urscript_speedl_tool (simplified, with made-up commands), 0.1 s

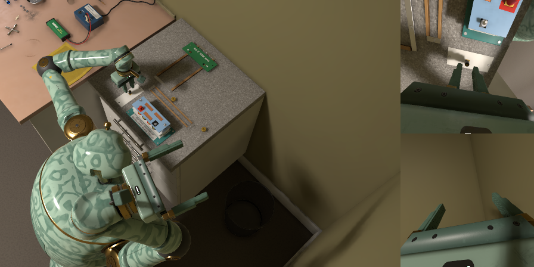R 8 763 300, 90 -10 42, 43 2 -90, 110. L -243 1454 941, 0 100 0, -74 0 -67, 24. Base. Camera 1508, 4 89 45, 100 -4 0

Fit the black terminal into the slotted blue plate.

right: speedl(in_tool([0.000, 0.000, 0.000, 0.00, 0.00, 0.00]), a=5)
right: rq_move(0)
left: speedl(in_tool([0.003, -0.004, 0.133, 0.00, 0.00, 0.00]), a=5)
left: rq_move(206)
set_base([0.000, 0.000, 0.00])
